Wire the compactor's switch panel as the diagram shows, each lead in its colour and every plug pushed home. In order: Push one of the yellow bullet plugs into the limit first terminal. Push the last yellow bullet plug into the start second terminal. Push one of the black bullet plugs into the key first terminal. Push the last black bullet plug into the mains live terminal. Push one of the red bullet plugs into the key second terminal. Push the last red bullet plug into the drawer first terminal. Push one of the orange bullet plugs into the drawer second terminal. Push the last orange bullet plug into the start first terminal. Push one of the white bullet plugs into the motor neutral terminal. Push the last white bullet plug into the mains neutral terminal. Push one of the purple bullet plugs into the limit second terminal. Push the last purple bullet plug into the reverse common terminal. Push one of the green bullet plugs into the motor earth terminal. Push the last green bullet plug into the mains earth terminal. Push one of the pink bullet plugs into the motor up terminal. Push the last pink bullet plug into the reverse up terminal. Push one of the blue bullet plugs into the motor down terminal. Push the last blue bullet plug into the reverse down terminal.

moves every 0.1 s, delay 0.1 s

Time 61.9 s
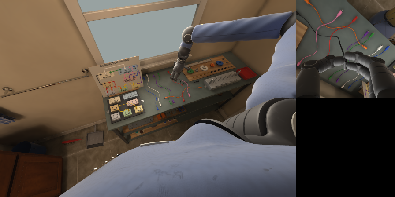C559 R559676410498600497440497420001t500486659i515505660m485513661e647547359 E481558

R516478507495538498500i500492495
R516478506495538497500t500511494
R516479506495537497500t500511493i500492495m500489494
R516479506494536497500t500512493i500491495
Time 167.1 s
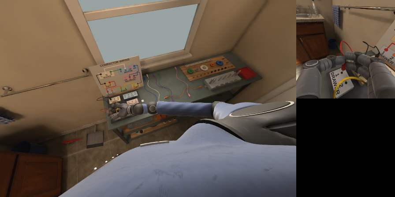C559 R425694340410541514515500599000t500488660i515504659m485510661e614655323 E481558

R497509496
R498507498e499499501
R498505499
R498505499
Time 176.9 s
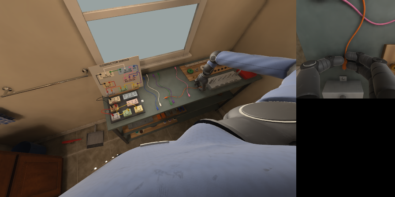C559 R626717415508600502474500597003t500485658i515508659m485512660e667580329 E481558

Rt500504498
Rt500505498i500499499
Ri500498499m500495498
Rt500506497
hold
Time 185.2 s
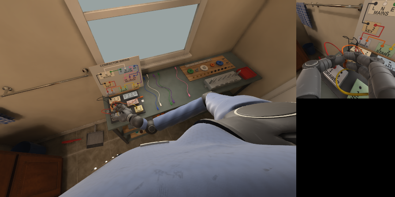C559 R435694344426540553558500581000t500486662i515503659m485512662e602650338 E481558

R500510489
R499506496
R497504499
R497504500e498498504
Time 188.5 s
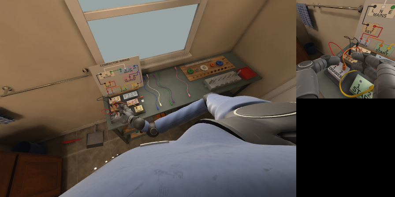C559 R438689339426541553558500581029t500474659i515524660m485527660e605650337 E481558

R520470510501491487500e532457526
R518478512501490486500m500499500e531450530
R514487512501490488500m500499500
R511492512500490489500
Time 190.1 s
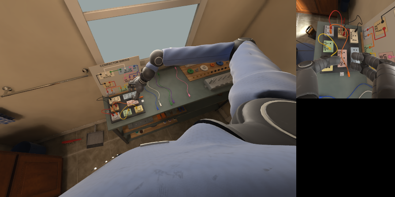C559 R470672369452588498468485594027t500474659i515524660m485524660e618583374 E481558

R524519529493476492500e481491512
R517528520495484495500e483501508
R510535510497491497500
R506536504
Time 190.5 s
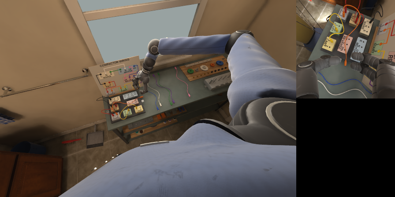C559 R480679380465591476439497579027t500474659i515524660m485524660e613578378 E481558

R503530499
R501521499
R500511499
hold
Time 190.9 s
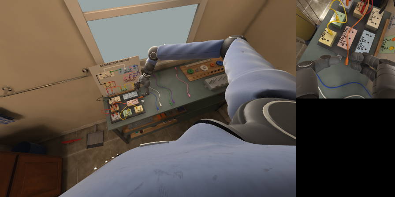C559 R483694382468591472435500576027t500474659i515524660m485524660e610584378 E481558

hold
R499498499
hold
hold
R500497500501504498500
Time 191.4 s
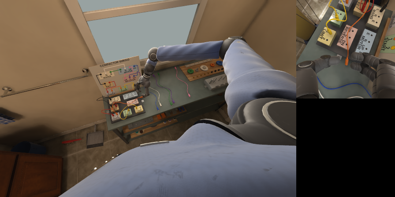C559 R483695382468591473435500576027t500474659i515524660m485524660e610585377 E481558

R501496502502508496500
R503494505503514493500
R504495506504518491500e498494503
R504500506505519491500
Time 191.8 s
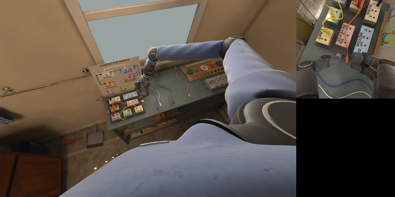C559 R483695383470593477441501581027t500474659i515524660m485524660e610585378 E481558

R503507505505517493500
R502517503503512495500
R501524501502507497500
R500526500
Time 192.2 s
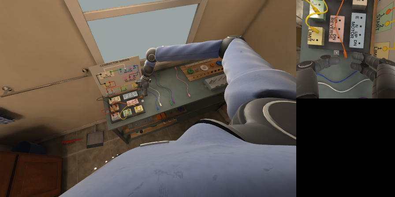C559 R485698387477597490466501594027t500474659i515524660m485524660e608585378 E481558

R500523499
R500516498e499507498
R499509498e500503499
R499503498
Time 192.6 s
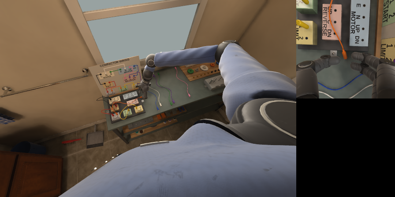C559 R486708387478597492469501595027t500474659i515524660m485524660e606590377 E481558

hold
hold
R499507499
R499514498501500501500
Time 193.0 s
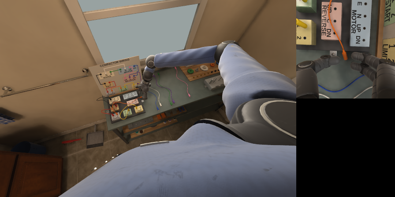C559 R485709387477597492468501595027t500474659i515524660m485524660e606591377 E481558

R499514498
R499508499
R499503499500500500500
R499501498
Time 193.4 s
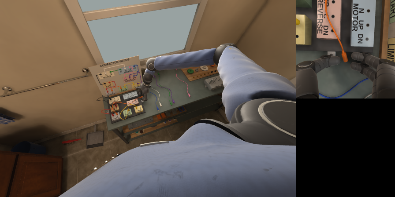C559 R485715387477597493468500595027t500474659i515524660m485524660e606594376 E481558

hold
hold
Rt500504500i500496501m500496500
R499500498t500505500m500495500
Ri500495500m500495500
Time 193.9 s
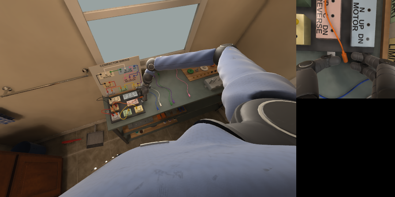C559 R485715387477597493469500595023t500476659i515522660m485522660e606594376 E481558

Rt500503500i500495500m500495500
Rt500503500i500496501m500495500
Rt500503500i500496501m500495500
Rt500504500i500496501m500495500
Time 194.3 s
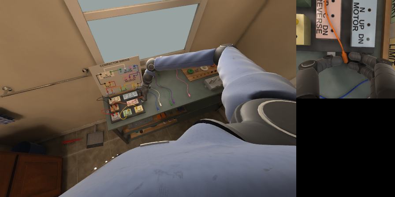C559 R485715387477597493469500595013t500481659i515516659m485516660e606594376 E481558

Rt500504500i500496501m500495500
Rt500504500i500496501m500495500
Rt500504500i500496501m500495500
R501499499t500500499i500500501m500499499
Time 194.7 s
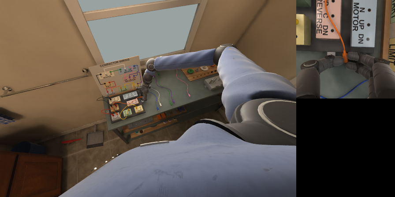C559 R485715387476597492469500595005t500484659i515512660m485512661e606594376 E481558

R503498499500500499500t500503497i500498498m500497497
R506498501500499498500t500505496i500496497m500495496
R509497503t500506496i500495497
R513498504501498498500t500507496m500495498
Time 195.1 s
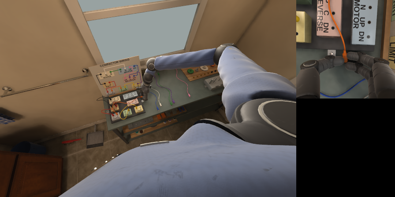C559 R487715387478597492468500595003t500485658i515512659m485510659e606594376 E481558

R516498505502497497500i500494498e505492501
R516499505502497496500
R512499504501498497500t500507497i500493497m500498500
R508500502500499498500
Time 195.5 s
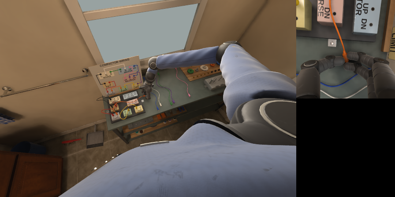C559 R494715390482598494464500593000t500486658i515512660m485505657e608591377 E481558

R505500501
Rt500507496i500491496
hold
hold
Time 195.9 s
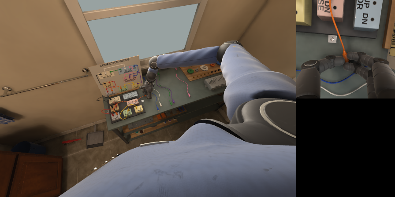C559 R496715391483598493464500593000t500487659i515512660m485505657e609590376 E481558

Rt500504498i500496498
Rt500500499i500499500
Rt500498500i500502500m500502500
Rt500497500i500503500m500504500
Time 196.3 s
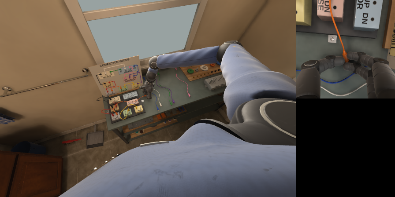C559 R496715391483598493464500593000t500486659i515512660m485504657e609590376 E481558

Rt500496500i500505500m500505500
Rt500493500i500508500m500511501
Rt500491500i500510500m500515502
Rm500513502
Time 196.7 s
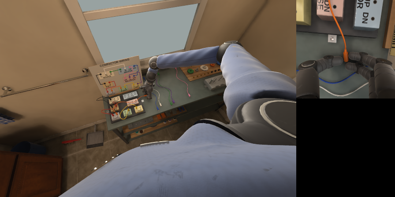C559 R496715391483598493464500593009t500482659i515517660m485510657e609590376 E481558

Ri500504500m500508502
Rm500504501
Rm500502501
hold
hold
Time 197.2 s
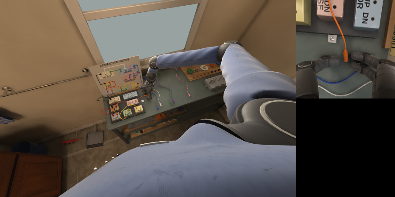C559 R496715391483598493464500593027t500474659i515524660m485524660e609590376 E481558

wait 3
R498498498501499500500
R496497497500498500500
R494497496500498501500
R492497496500497501500
R491497495500496501500
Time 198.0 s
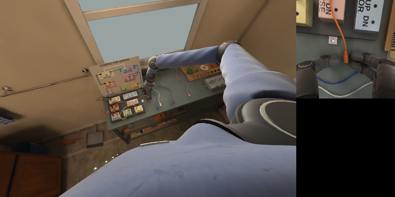C559 R494715390483598493462500592027t500474659i515524660m485524660e608590377 E481558

R490497495499497502500
R493497496499498501500
R496497497500498501500
R497498498
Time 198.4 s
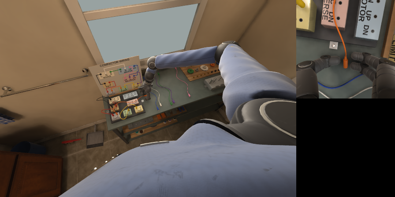C559 R491714388481598491458500591027t500474659i515524660m485524660e607591377 E481558

hold
hold
hold
Rt500506500i500495500m500495500
R500499499499501500500
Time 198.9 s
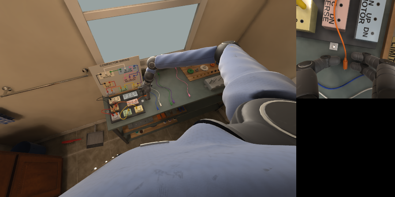C559 R490714388481598491457500590027t500474659i515524660m485524660e607591377 E481558

Ri500495500m500495500
R500500499500500500500t500503500i500495500m500495500
Rt500502500i500495500m500495500
R499499499t500503500i500495500m500495500
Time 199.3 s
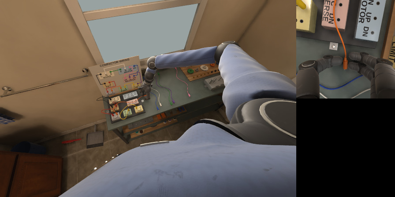C559 R491714388481598491457500590014t500481659i515517660m485517660e607591377 E481558

Rt500504500i500495500m500495500
Rt500504500i500495500m500495500
Rt500499500i500495500m500499500
Ri500495500m500501500
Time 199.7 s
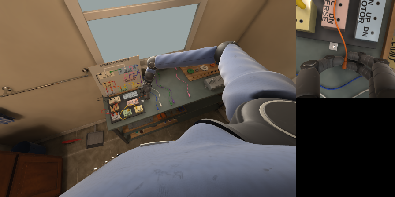C559 R490714388481598491457500590006t500484659i515512661m485512661e607591377 E481558

Rt500499499i500494499
Ri500494499
Ri500494500
Rt500507497i500496497m500494497
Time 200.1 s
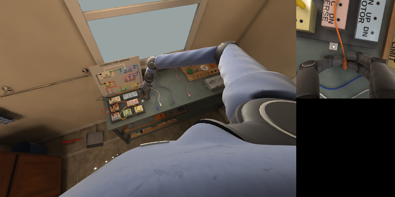C559 R490714388481598491457500590006t500482659i515507660m485514661e607591377 E481558

Rt500512494i500494495m500490495
Ri500494495
Rt500511495i500493496m500490495
Rt500512494i500491495m500488494
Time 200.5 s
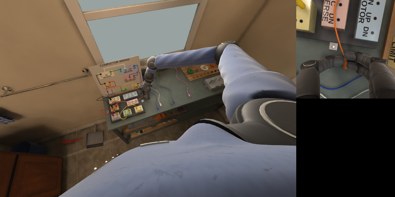C559 R490714388481598491457500590001t500485658i515505659m485513660e607591377 E481558

Rt500514492i500489494m500486493
R500495499t500515491i500489493m500485492
R500490499i500489493
R499483498t500516491i500488493m500484492e504489502
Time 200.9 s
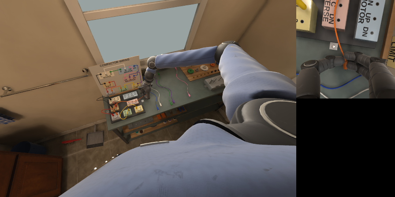C559 R491714388481598491457500590000t500486658i515504659m485513661e607591377 E481558

R497476495500501502500t500516490i500488492
R492468490499502506500m500483491
R489464483498503511500t500518488i500486491m500482490
R484461476496505516500t500519487i500485490m500481489
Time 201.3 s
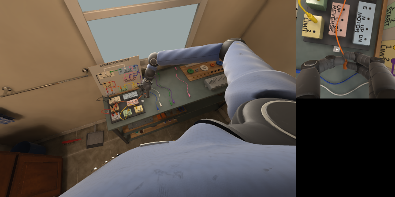C559 R488702385474596491459498591000t500486658i515504660m485513661e611587377 E481558

R479459470495507520500t500520486i500484489m500480488e542499477
R476457467494507523500
R475459466494506524500i500485490
R473465466493506524500
